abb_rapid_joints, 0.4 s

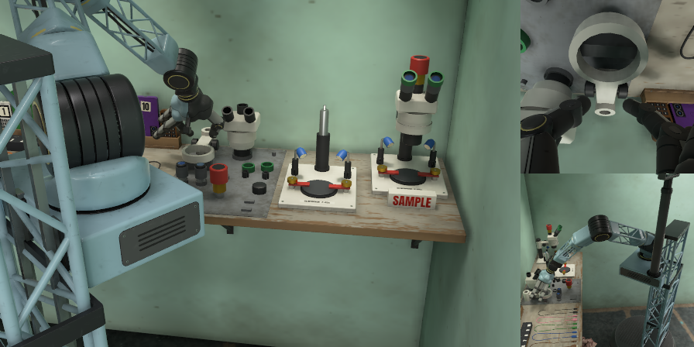R joints -76 61 -46 104 -64 -29 4, 666 534 100, 45 34 -82, -61 79 0, 46, tips 0 -36 176, 30 125 157, 0 33 178, -30 123 159. Torso joints 604. Base. Camera -305 -753 717, 62 66 -43, 73 -69 -1
MoveAbsJ [-76.0,60.7,-46.3,104.3,-64.4,-28.7,3.7], vmax, fine, tool0;
g_MoveTo 45.9;
Set_thumb [0.0,-36.2,175.8];
Set_index [30.3,124.7,156.7];
Set_middle [0.0,33.1,177.9];
Set_ring [-30.3,122.8,158.8];
Set_torso [604.0];
Set_base [0.0,0.0,0.0];

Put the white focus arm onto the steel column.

MoveAbsJ [-76.1,61.8,-46.6,103.9,-62.5,-29.3,2.8], vmax, fine, tool0;
g_MoveTo 45.8;
Set_thumb [0.0,-35.9,175.8];
Set_index [30.3,125.2,156.3];
Set_middle [0.0,33.2,177.8];
Set_ring [-30.3,125.3,156.3];
Set_torso [603.1];
Set_base [0.2,0.0,0.0];
